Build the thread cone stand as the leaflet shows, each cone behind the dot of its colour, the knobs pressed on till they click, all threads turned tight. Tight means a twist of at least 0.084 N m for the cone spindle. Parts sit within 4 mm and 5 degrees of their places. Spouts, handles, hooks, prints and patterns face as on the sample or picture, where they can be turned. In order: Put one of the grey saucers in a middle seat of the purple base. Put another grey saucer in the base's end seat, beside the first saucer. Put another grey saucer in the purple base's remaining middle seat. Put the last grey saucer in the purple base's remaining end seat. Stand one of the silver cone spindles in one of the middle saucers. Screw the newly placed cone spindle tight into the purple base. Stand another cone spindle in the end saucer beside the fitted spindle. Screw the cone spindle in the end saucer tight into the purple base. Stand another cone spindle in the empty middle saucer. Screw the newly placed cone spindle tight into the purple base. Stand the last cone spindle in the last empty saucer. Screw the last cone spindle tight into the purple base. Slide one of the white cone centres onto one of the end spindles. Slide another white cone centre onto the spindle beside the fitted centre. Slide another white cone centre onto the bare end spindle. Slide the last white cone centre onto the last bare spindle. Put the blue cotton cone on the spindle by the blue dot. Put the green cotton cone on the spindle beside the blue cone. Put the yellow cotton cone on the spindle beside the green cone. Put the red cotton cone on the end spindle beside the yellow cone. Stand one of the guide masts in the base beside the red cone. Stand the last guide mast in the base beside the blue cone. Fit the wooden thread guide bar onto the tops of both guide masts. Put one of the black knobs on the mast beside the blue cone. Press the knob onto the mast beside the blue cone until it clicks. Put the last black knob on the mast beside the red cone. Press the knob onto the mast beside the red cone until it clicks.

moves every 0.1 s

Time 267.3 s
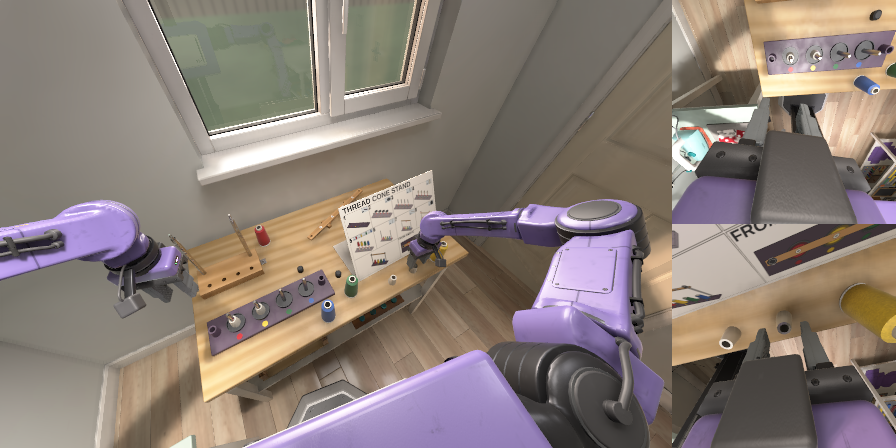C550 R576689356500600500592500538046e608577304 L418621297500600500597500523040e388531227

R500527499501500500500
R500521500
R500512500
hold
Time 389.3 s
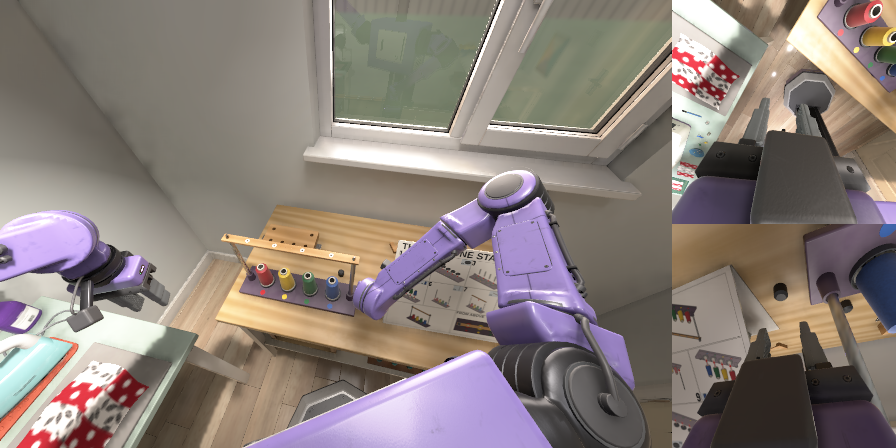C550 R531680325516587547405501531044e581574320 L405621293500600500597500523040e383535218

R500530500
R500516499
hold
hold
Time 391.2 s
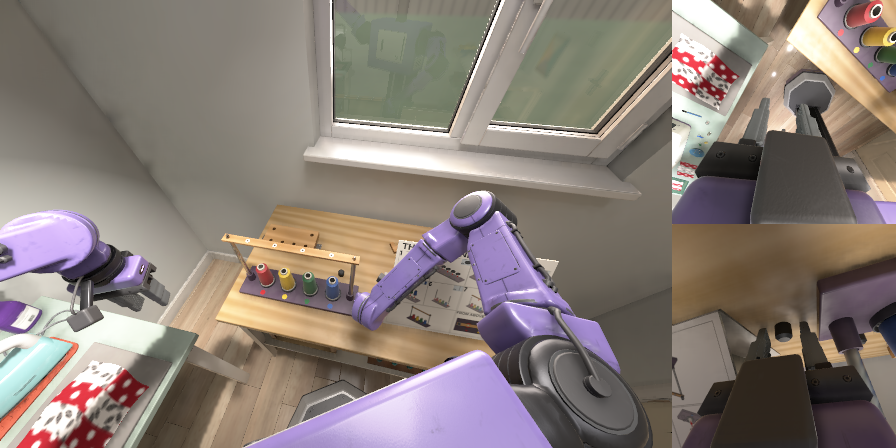C550 R531698325515586548405500531044e574588322 L405621293500600500597500523040e383535218

R500500500500500500460
R500500500500500500462
hold
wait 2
R500494500
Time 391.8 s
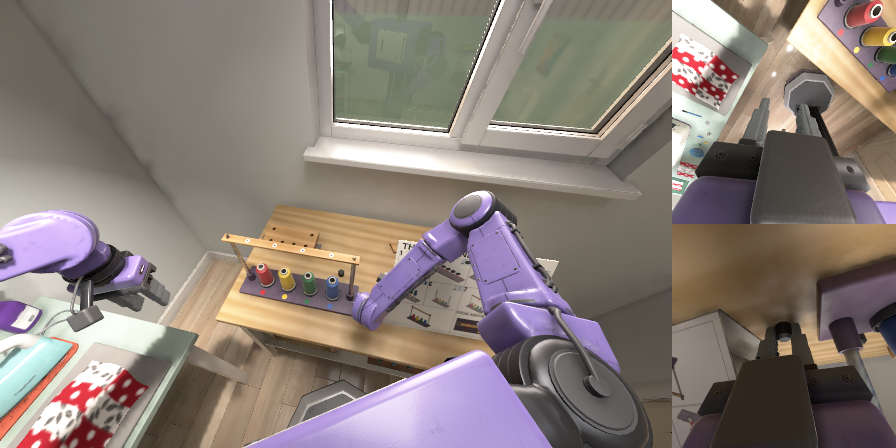C550 R531698325515586548405500531023e574588322 L405621293500600500597500523040e383535218

R500486500
R499471499
R497458499e514473498 Le500500500
R494445498e517465496
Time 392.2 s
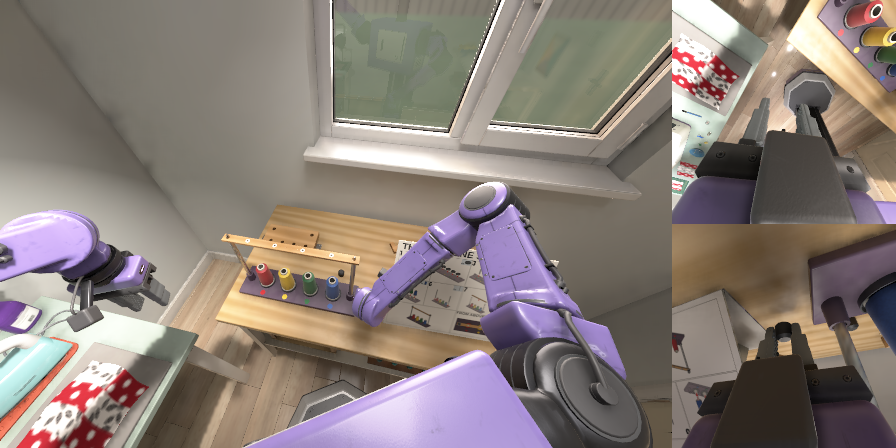C550 R531690325515586548405499531023e576582322 L405621293500600500597500523040e383535218

R492438498e517462494
R491433498e516459492
R491432498e515458490
R491432497e514458488
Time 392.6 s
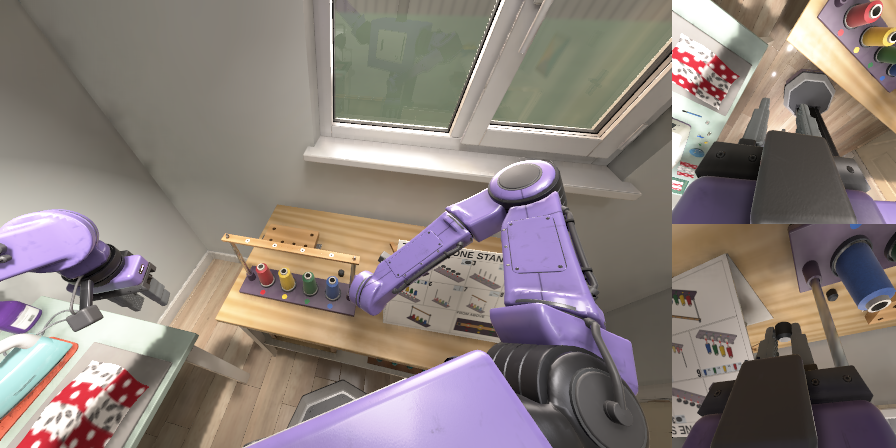C550 R527666325515586548405499531023e582569319 L405621293500600500597500523040e383535218

R491432497e514459485
R491432497e514460483
R491432498e513461481
R491432498e511462480
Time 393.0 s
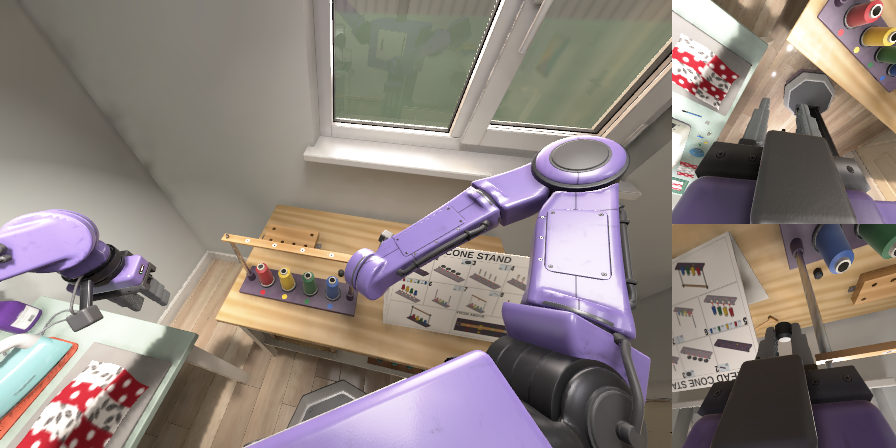C550 R524643324515586548405499531023e587555314 L405621293500600500597500523040e383535218

R489433497e507464480
R479439494
R467450491
R456467489
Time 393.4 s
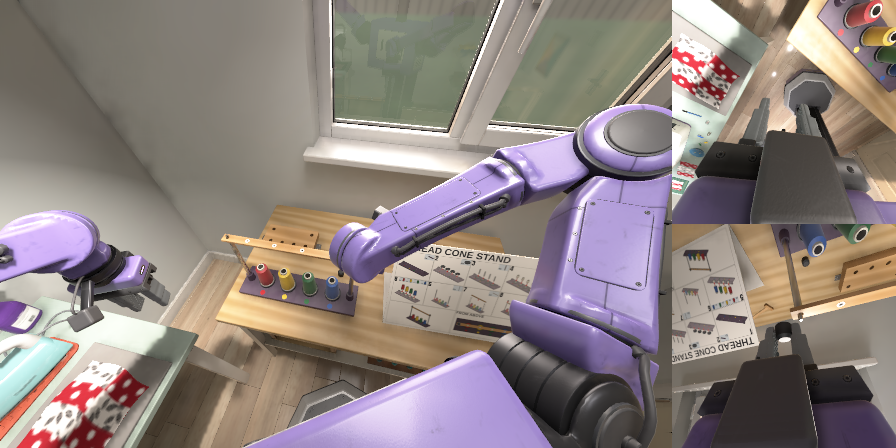C550 R517624322515586548405500531023e585543308 L405621293500600500597500523040e382535218

R451484488e447478504
R460498489e454490507
R474506492e469498507
R488507496
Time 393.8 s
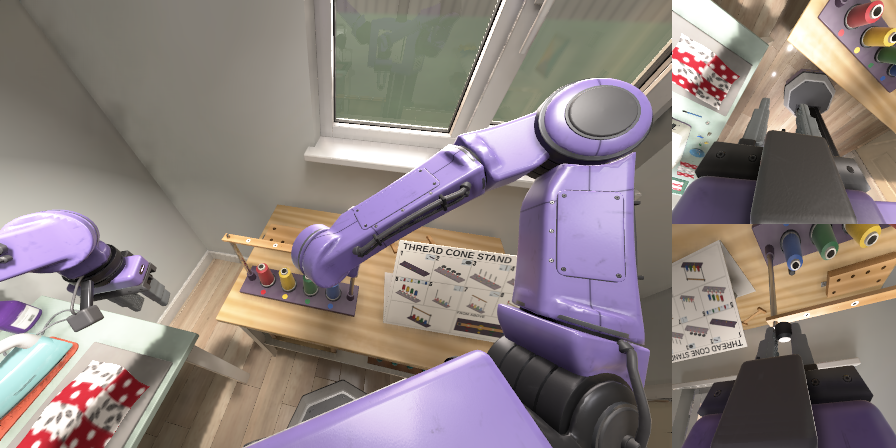C550 R505622319516586548405500531023e570537310 L405621293500600500597500523040e384535218

hold
hold
hold
hold
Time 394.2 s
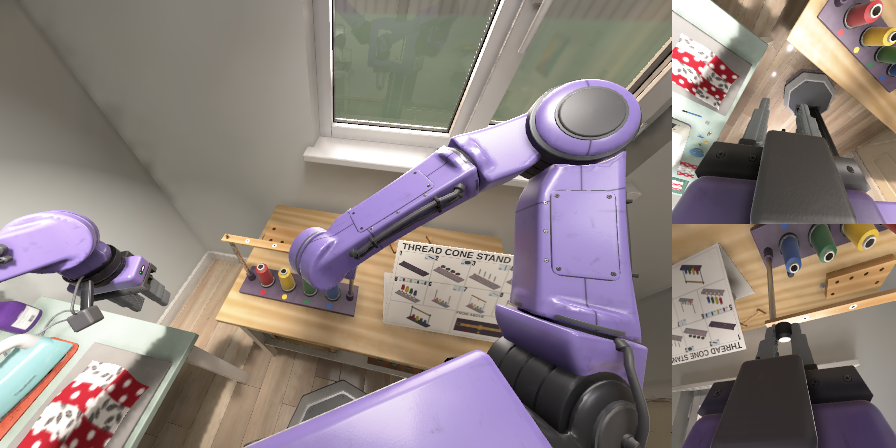C550 R504623318515586548405500531023e568538310 L405621293500600500597500523040e383535218

hold
R500504500e501505500 L500504500e500505500
R501512500e501512500 L501512500e500513500
R500521500e500521500 L501522500e500521500
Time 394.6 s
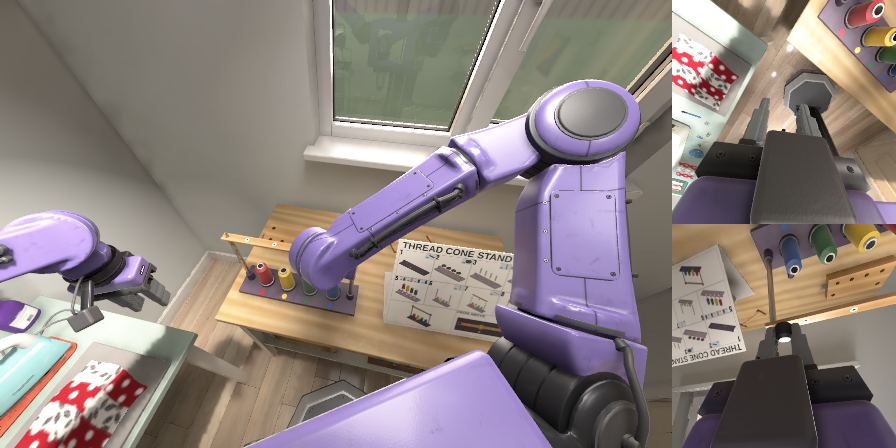C550 R504623318515586548405500531023e568537311 L405621293500600500597500523040e383534218

R500529501e499527501 L500529500e500526501
R499533501e498529502 L499533500e500528502
R500532500e499529501 L499532500e499528502
R500528500e500527500 L500528500e500527501
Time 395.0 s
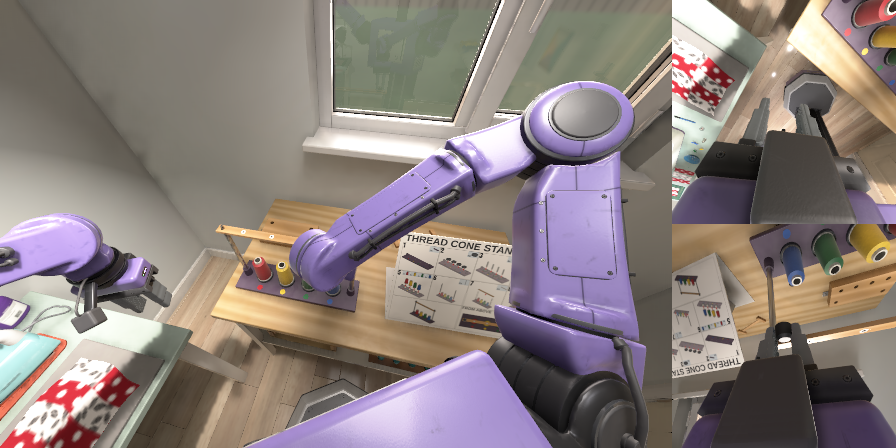C550 R504625318515586548405500531023e568537311 L405623293500600500597500523040e383534218

R500527499e501527500 L501526500e500527500
R500525500e501526499 L501524500e500527499
R500520500e503525498 L500520500e501526497
Re503516498 Le500517497
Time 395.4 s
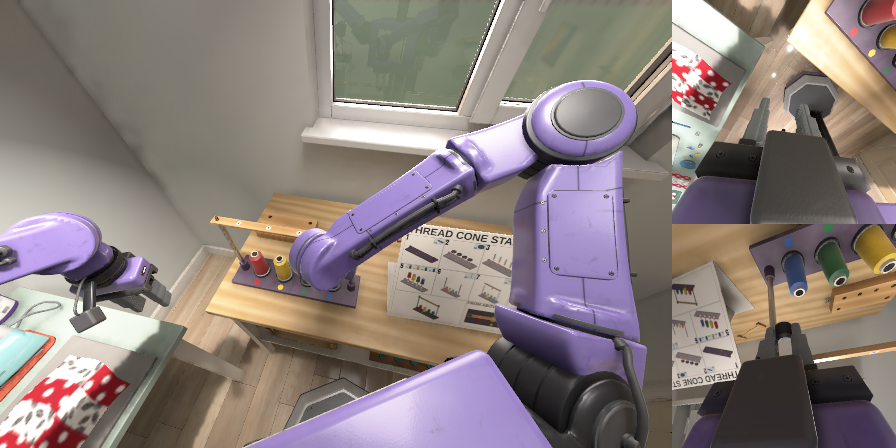C550 R504623318515586548405500531023e568537311 L405622293500600500597500523040e383534218

R500504500
hold
hold
hold
L500501500
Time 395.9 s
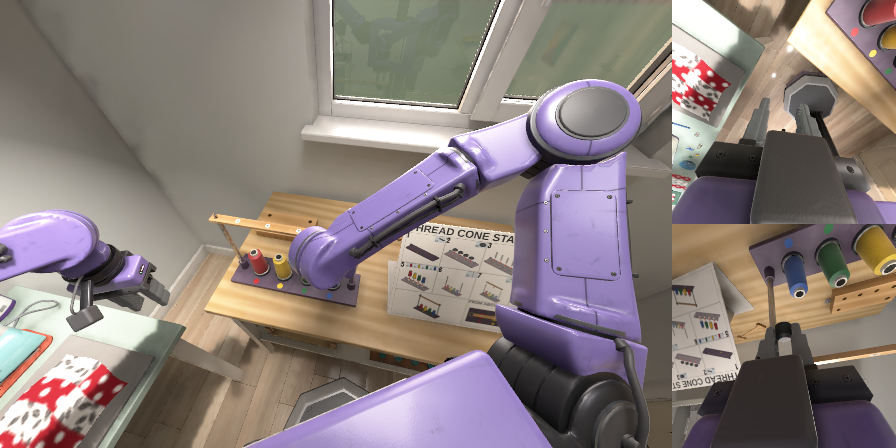C550 R504623318515586548405500531023e568538310 L405621293500600500597500523040e383535218

hold
R500497500
R500492499
R501480500500502500500
R502467501500505500500
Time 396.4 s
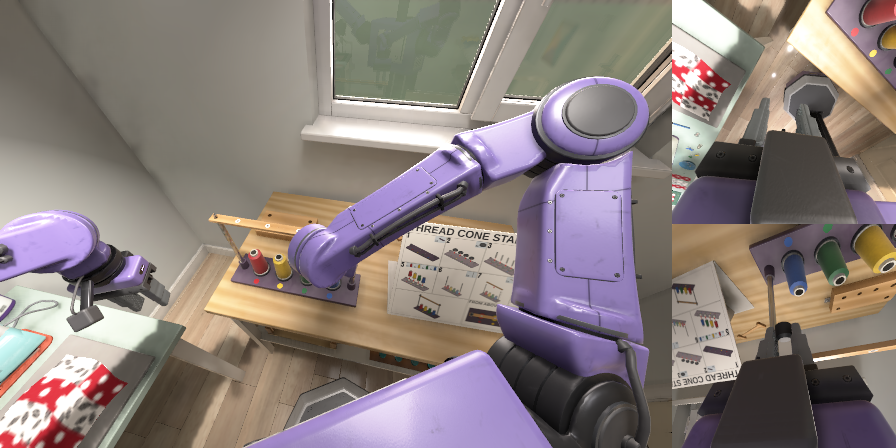C550 R504620318516586548405500531023e569537309 L405621293500600500597500523040e383535218

R504457502500513500500
R506454503500525500500e497472475
R508461504500536499500e486472475
R509475505499543499500
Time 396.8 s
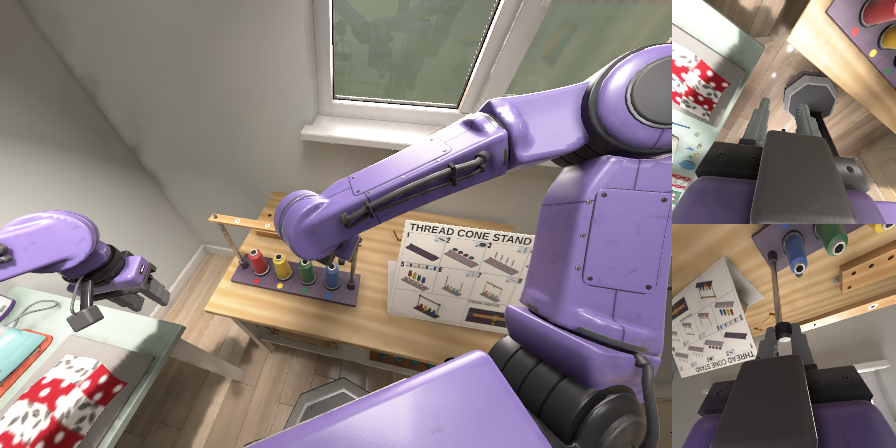C550 R506606319526587543415500553023e569528302 L405621293500600500597500523040e383535218

R509488506500546500500
R509496506500546500500
R509499505500546500500e475488489
R509499504500546500500e477492492
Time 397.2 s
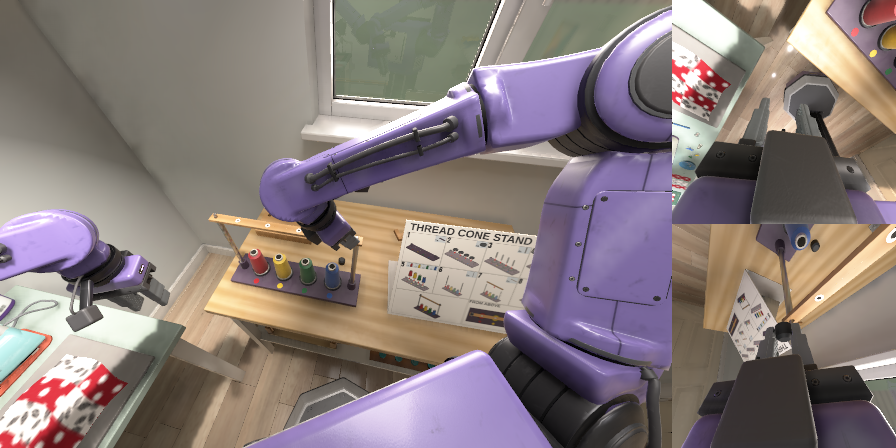C550 R509603321543587526448500585023e561522296 L405621293500600500597500523040e383535218

R508499504500547500500e480495494
R507500504501547500500e482497495
R506500504500547500500e484498496
R506500504500546500500e487499498
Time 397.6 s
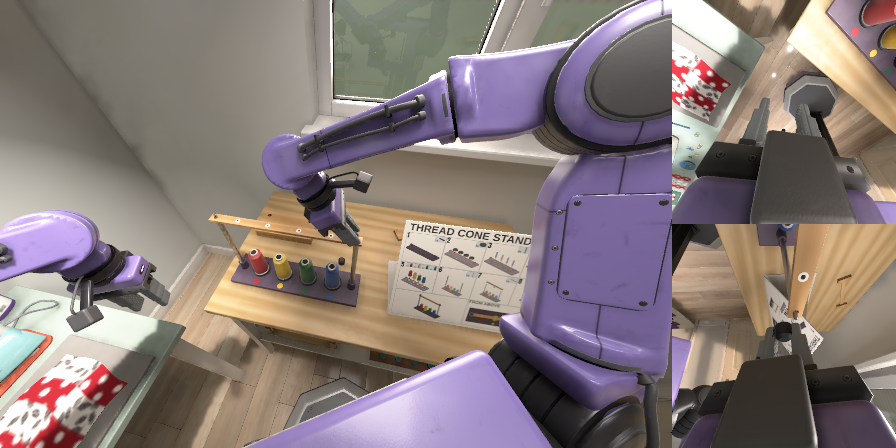C550 R511603322550587496507500600023e554520294 L405621293500600500597500523040e383535218

R505500504500546500500e491500499
R504500504500546500500e494501501
R503500505500546500500e498502502
R502500506500546500500e501502502
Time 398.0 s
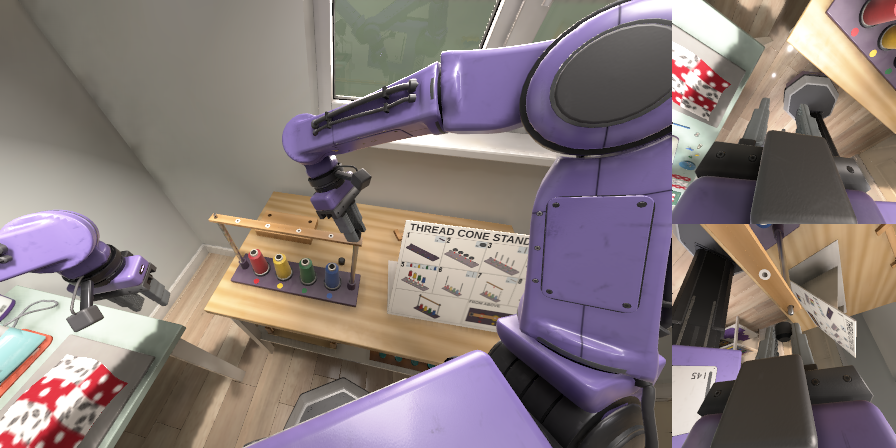C550 R513603324541587471558500582023e552520294 L405621293500600500597500523040e383535218

R502500506500545500500e504501502
R501500505500542500500e507500501
R501499505500535500500e508500501
R501500504500526500500
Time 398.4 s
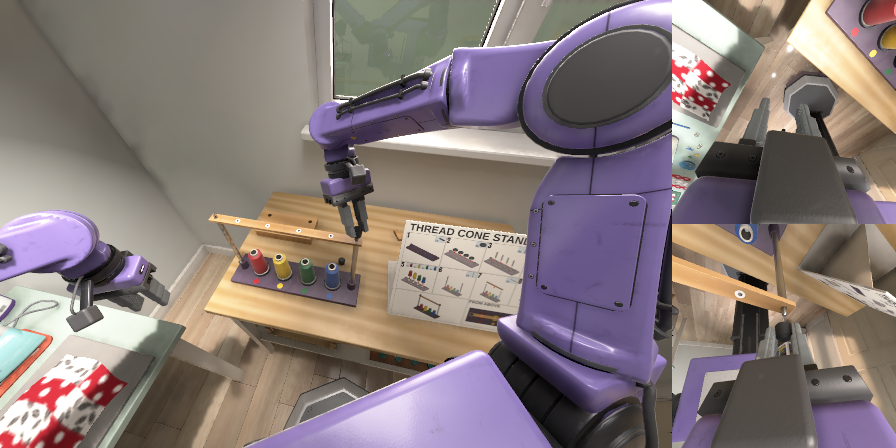C550 R513603325522587455590500544023e553521294 L405621293500600500597500523040e383535218

R500500503500516500500
hold
R500500500
hold
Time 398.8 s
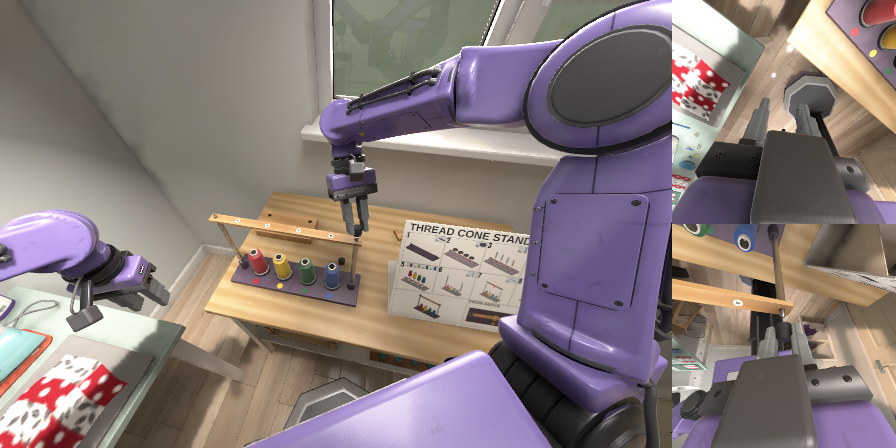C550 R513603326516587452595500531023e555521295 L405621293500600500597500523040e383535218

hold
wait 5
R500503500
R501506500
R501510500
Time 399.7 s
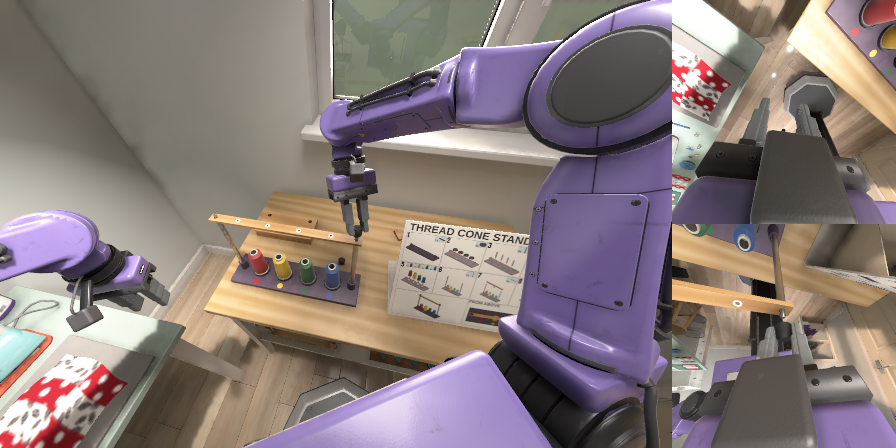C550 R513604326516587452595500531023e554521295 L405621293500600500597500523040e383535218

R501511500
R500511500
R500509500
R500506500
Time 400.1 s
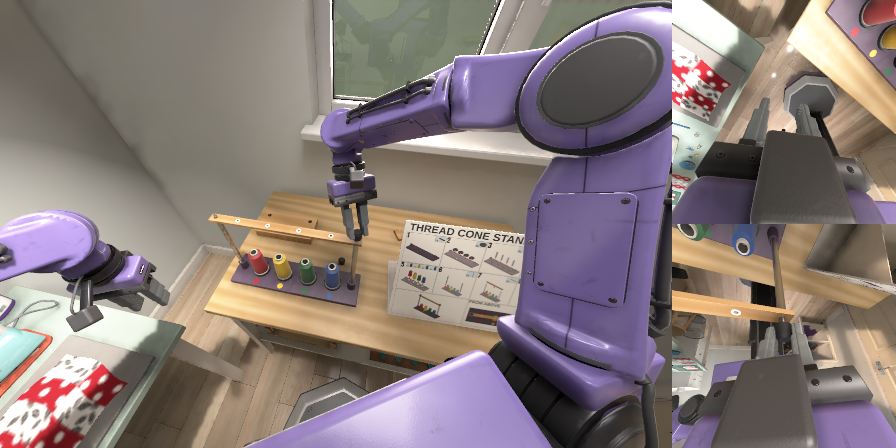C550 R513607326516586452595500531023e554522296 L405621293500600500597500523040e383535218

hold
hold
hold
R500502499
R500505499
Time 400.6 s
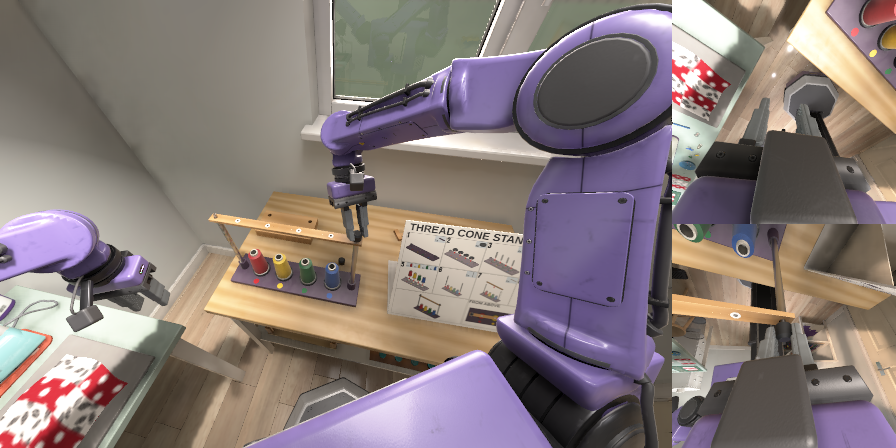C550 R513608326516587452595500531023e554522296 L405621293500600500597500523040e383535218

R500508499
R500509499
R501509499
R501511498
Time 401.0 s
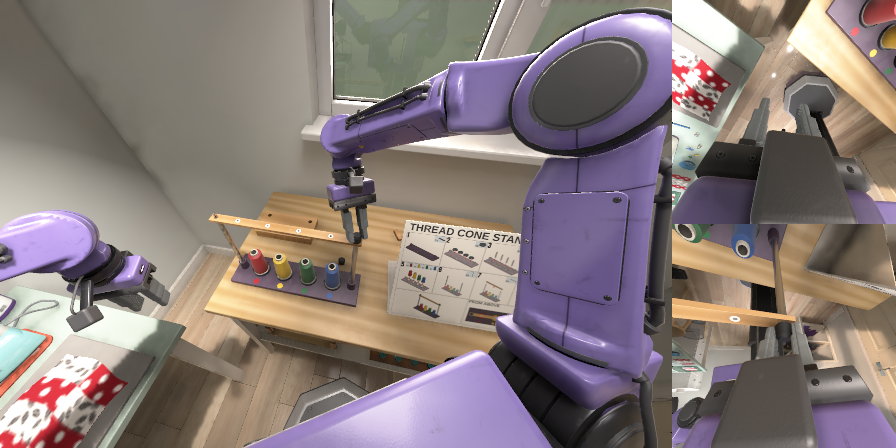C550 R513610326516586452595500532023e554523297 L405621293500600500597500523040e383535218

R501512499
R501511500
hold
hold
R502507501
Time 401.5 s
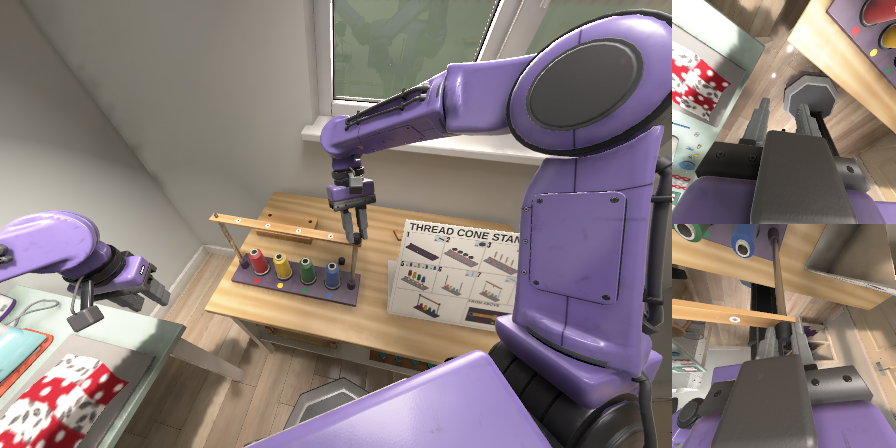C550 R513610327516586452595500532023e554523298 L405621293500600500597500523040e383535219

R501503501
R501499502
R500496502
R500495501
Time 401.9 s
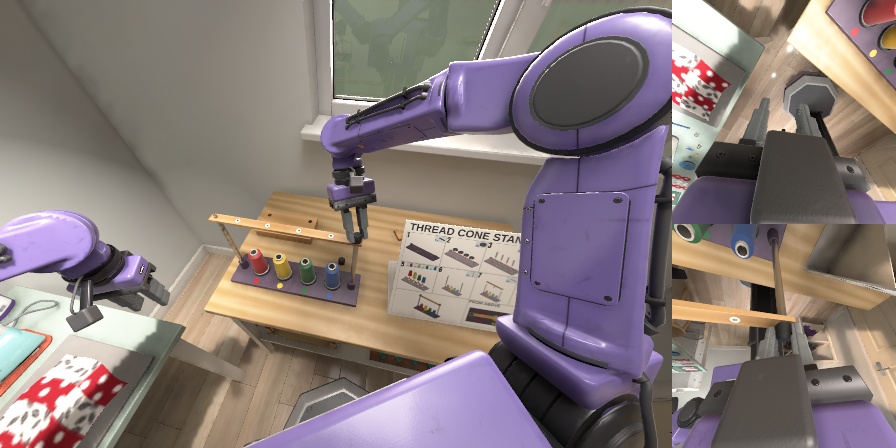C550 R514610326516586452595500532023e554522296 L405621293500600500597500523040e383535218

hold
hold
hold
hold
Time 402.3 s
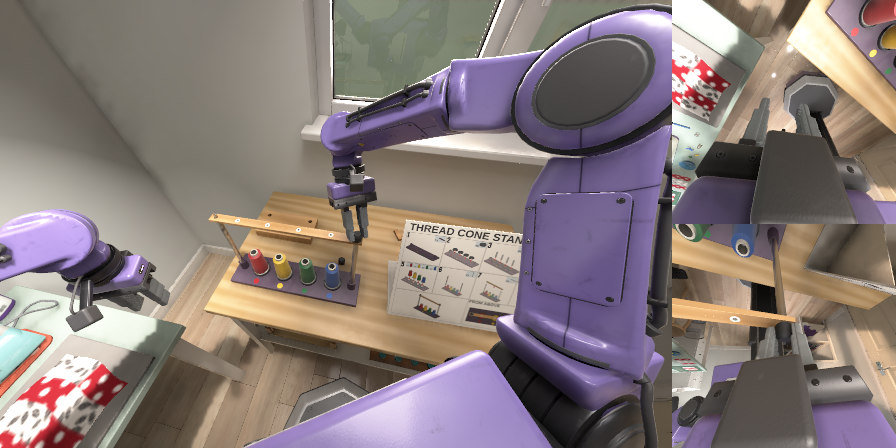C550 R513609326516586452595500531023e554522296 L405621293500600500597500523040e383535218

R500500501
hold
hold
R500502500
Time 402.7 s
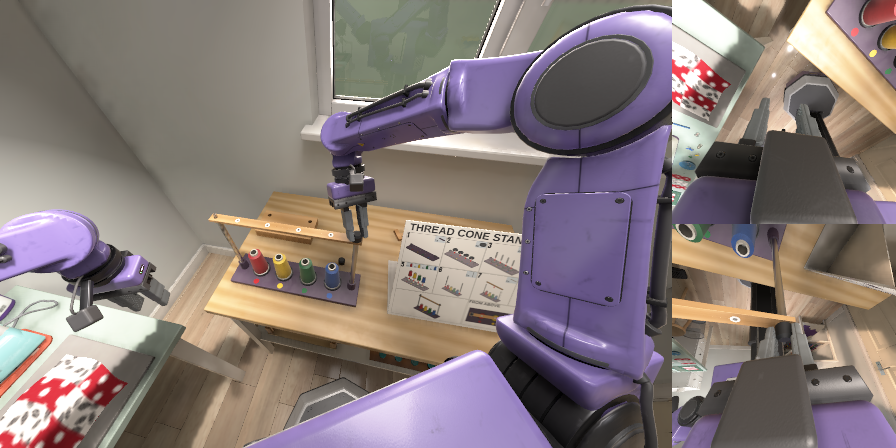C550 R513609326516586452595500531023e554522296 L405621293500600500597500523040e383535218

R500504500
hold
R500502500500500500518
hold
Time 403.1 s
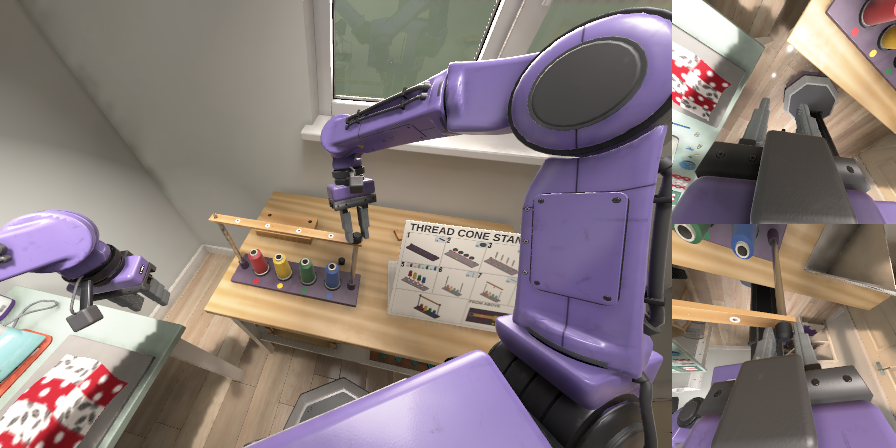C550 R513610326516586452595500531028e553522297 L405621293500600500597500523040e383535218

hold
hold
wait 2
Re509504506
Re522511514
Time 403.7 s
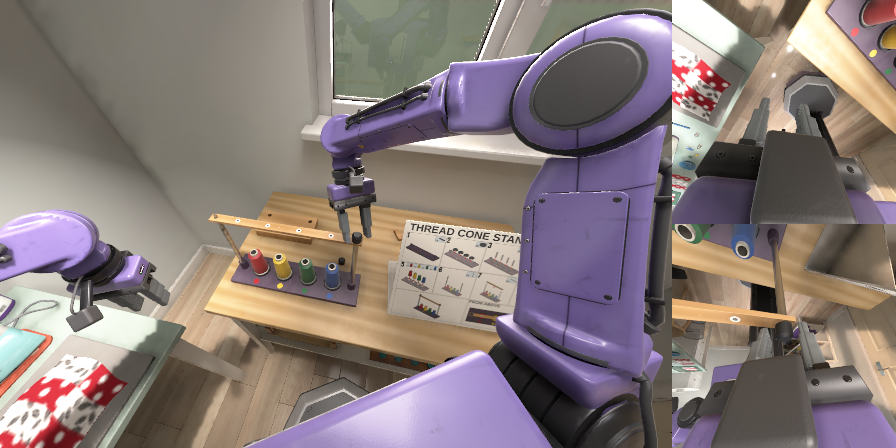C550 R513610326516586452595500532041e554523297 L405621293500600500597500523040e383535218

Re534519522
Re538526525
Re537530525
Re534534523
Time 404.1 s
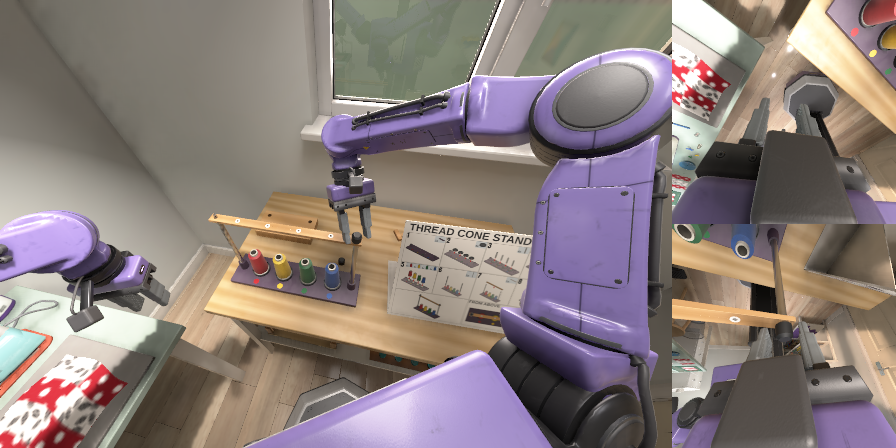C550 R513610326516586452595500532041e565530304 L405621293500600500597500523040e383535218

R500500500e530536522
Re525535519
hold
hold
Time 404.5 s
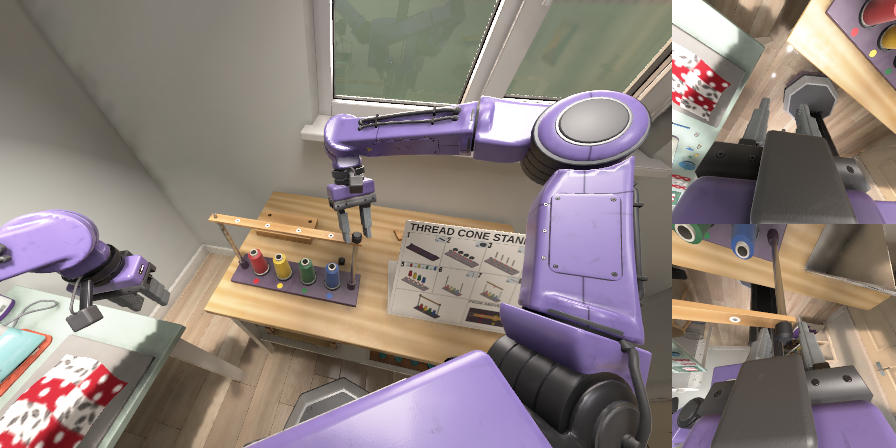C550 R513610326516586452595500531041e574541311 L405621293500600500597500523040e383535218

R500500500
hold
Re501503502
hold
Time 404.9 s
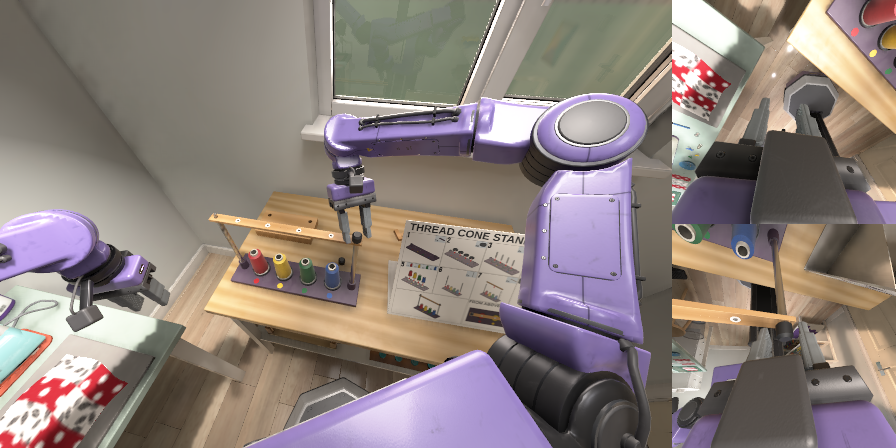C550 R513610326516586452595500531041e575542311 L405621293500600500597500523040e383535218

R500499500 L501500500
R500494500 L505500501
R500487499 L509500503
R500477500503500501500 L515500505
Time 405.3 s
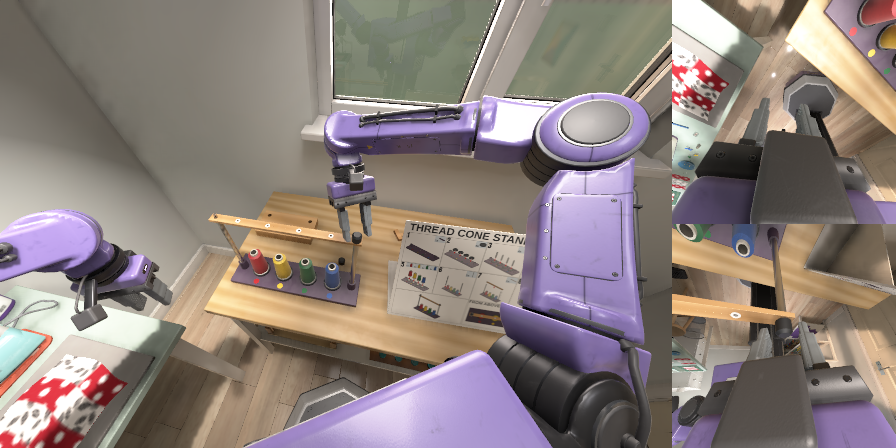C550 R513607326516586452595500531041e575541311 L406621293500600500597500523040e384535219

R500471501507500502500 L519500506
R500474503514500504500 L518500506
R499483504519500506500e522493487 L515500504
R498492505522500507500 L515504504
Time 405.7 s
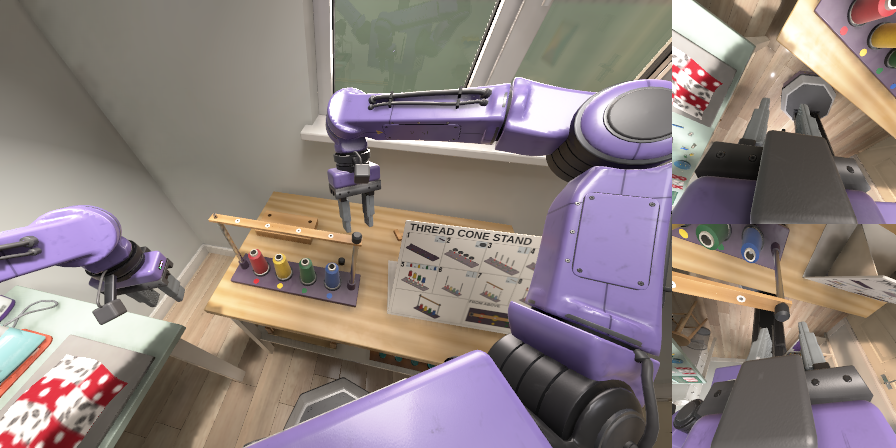C550 R513600327511594467595500531041e579537307 L412621295500600500597500523040e386532223

R498498506523500508500 L517509505
R498500506522500508500 L517512506
R498500506521500508500 L514512505e503502514
R499500504517500506500 L509508503e500503509
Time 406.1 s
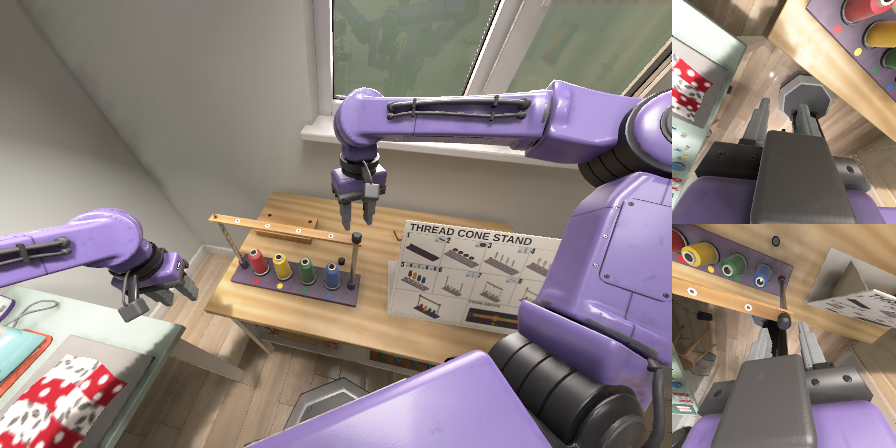C550 R512599329503600492595500531041e587537302 L417625297500600500597500523040e388531228

R499500503512500504500 Le499503504
hold
hold
R499500500501500500500
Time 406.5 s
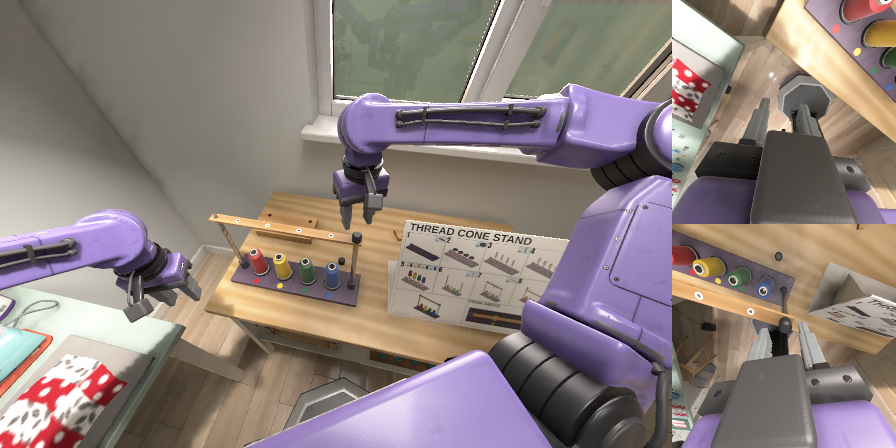C550 R512599330500600500595500531041e591537301 L418626297500600500597500523040e388532229

R500500500
hold
hold
B500500503
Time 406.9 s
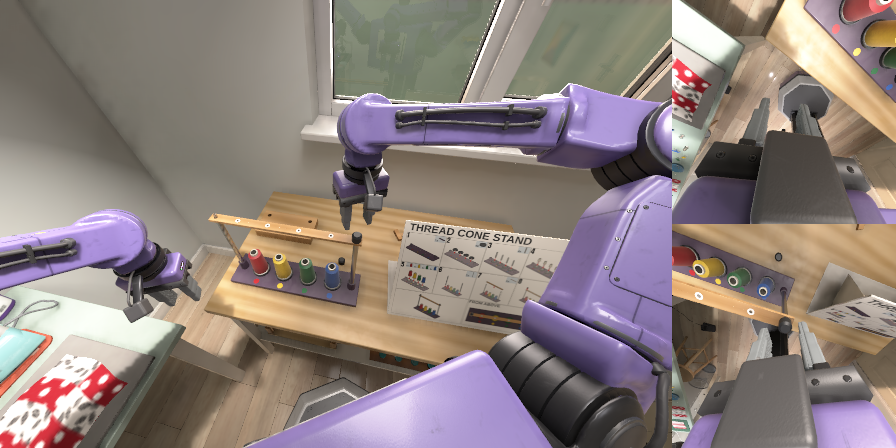C550 R512599330500600500595500531041e591537301 L418625297500600500597500523040e388532229

B500500515
B500500533
R498500499 L499500499 B500500550
B500500561
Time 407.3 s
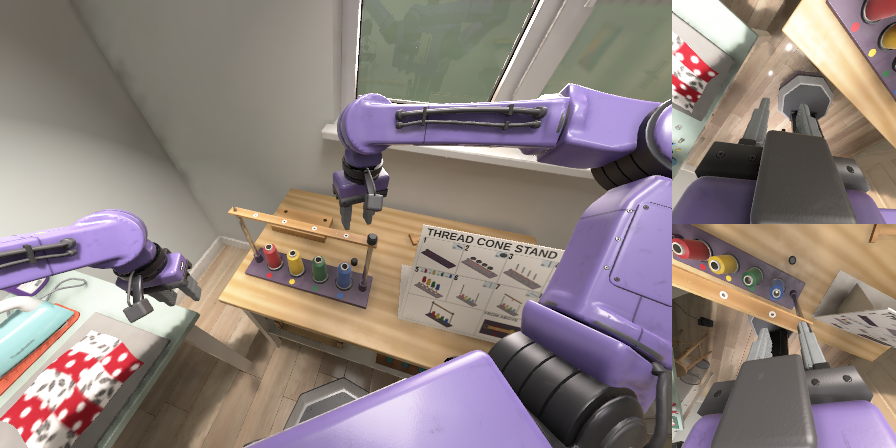C550 R512600330500600500595500531041e592537299 L418625297500600500597500523040e388532231

R497499499 L498500498 B500500567
B500500566
L500500499 B500500560
R501500500 B500500548
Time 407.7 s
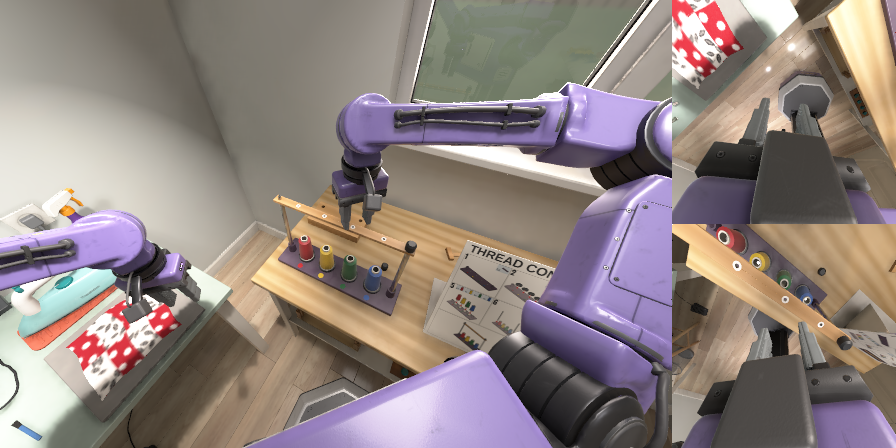C550 R512599330500600500595500531041e592537299 L418625297500600500597500523040e388532231

B500500533
L501500501 B500500515
R502500500 L502500502
hold
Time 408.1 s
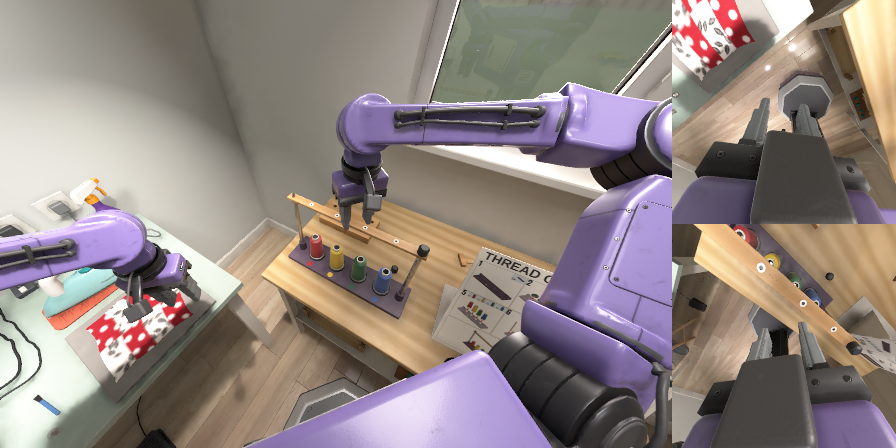C550 R512599330500600500595500531041e590537301 L418626297500600500597500523040e388532229

hold
R501500500
hold
hold
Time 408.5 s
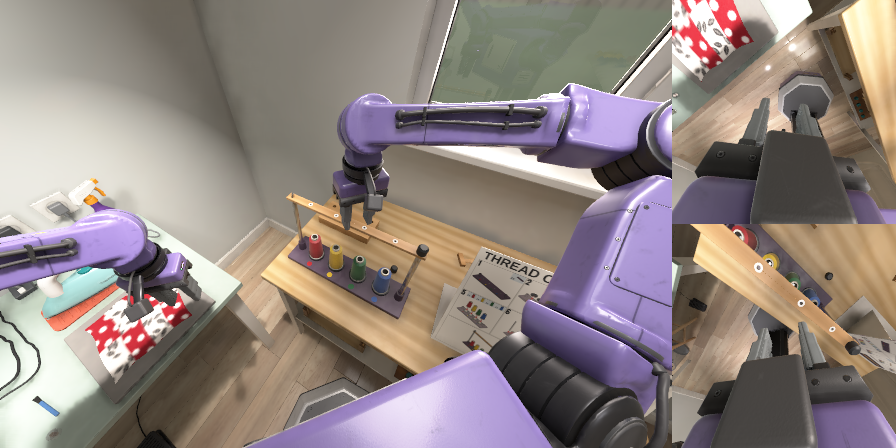C550 R512599330500600500595500531041e591537301 L418626297500600500597500523040e388532229

R500500500
hold
hold
hold
R504500501500498500503
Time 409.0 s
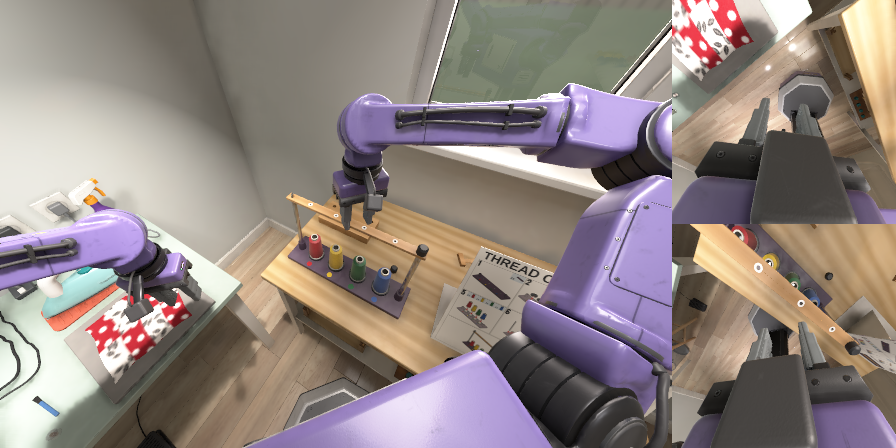C550 R512599330500600500595500531041e591537301 L418626297500600500597500523040e388532229

R511500504500495500500
R523500508500490500500
R533500512500486500500
R543500515500481500500
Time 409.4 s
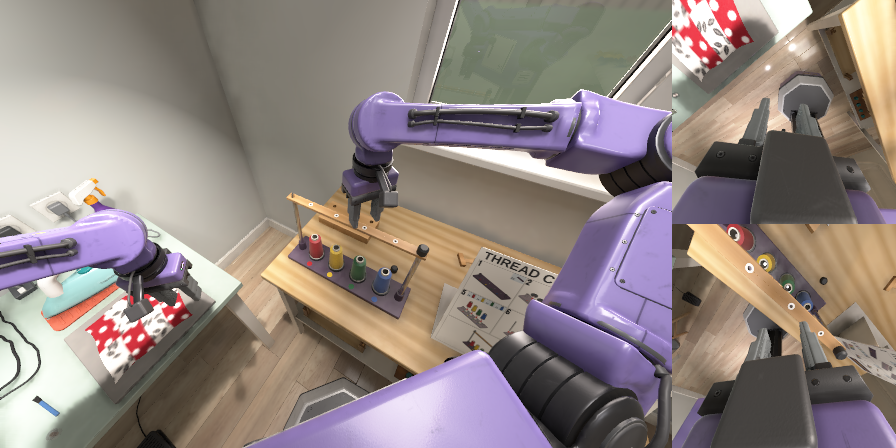C550 R518599332500600500592500540044e596540300 L418626297500600500597500523040e388532229

R548501517500479500500e535529490
R551504519500477500500e535534490
R551509519500477500500
R548522518500479499500
